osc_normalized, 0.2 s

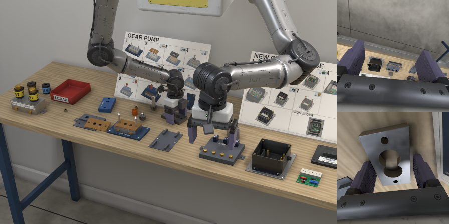R -120 -98 14, 0 0 -100, -93 37 0, 70. L 585 258 414, 0 0 -100, 0 -100 0, 94. Base. Camera 1737 584 1206, -80 -31 -51, -34 94 -4

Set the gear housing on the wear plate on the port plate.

[0.002, -0.001, -0.001, 0.000, 0.000, 0.000, 0.37, 0.000, 0.000, 0.000, 0.000, 0.000, 0.000, -1.00, 0.000, 0.000, 0.000]
